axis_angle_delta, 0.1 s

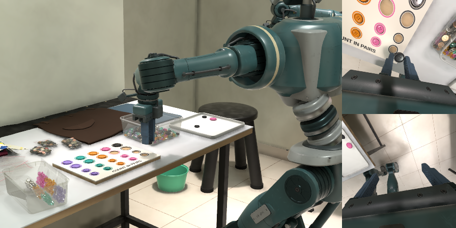R 352 -298 221, 0 0 -100, -5 -100 0, 110. L 325 372 60, 0 -1 -100, 36 -93 1, 27. Base. Camera -876 1332 602, 72 -63 -29, -66 -75 1

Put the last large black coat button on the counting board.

right position: 0.0 0.0 0.0
left position: 4.5 2.1 -0.4; rotation: 0.00 0.00 -1.00 7.5; gripper: 2.2
base: 0.0 0.0 0.0
